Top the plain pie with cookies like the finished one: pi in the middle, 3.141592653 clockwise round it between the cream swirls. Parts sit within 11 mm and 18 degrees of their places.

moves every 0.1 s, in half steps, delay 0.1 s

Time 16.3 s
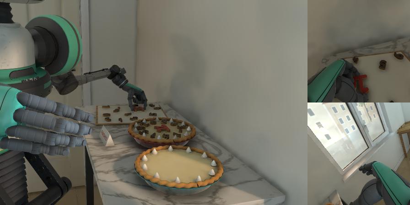C515 R467537361562539568575494435096t515488623i521606624m504606625r487607622l472604602e356576362 L485611632520589459409501458033t515488625i515422625m506456574r490460566l479461560e408568572

Lt500493499i501507499m500500497r500500497l501500497
hold
Lt500492499i501509499m500500497r500500497l501500497
Lm500500497r500500497l500500498
Lm500500497l500500498
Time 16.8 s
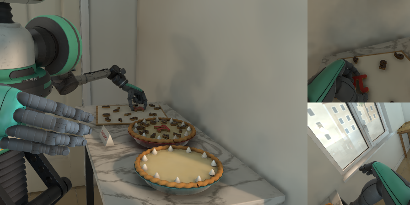C515 R467537361562539568575494435096t515488623i521606624m504606625r487607622l472604602e356576362 L485611632520589459409501458032t515487624i515423625m506456571r490460563l479461556e408568572

Lm500500497r500500497l500500498
hold
L500498500m500500497r500500497l500499498
L501480496
L503458491500500502500
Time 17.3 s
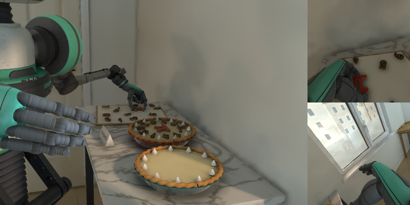C515 R467537361562539568575494435096t515488623i521606624m504606625r487607622l472604602e356576362 L485611632520589459409501458032t515487624i515424625m506456566r491460559l479460553e407568572

L507430472505500505500m500499498r499499499l500499499
L513414447511500506500
L528416416513500506500
L541434396515500507500r500498499
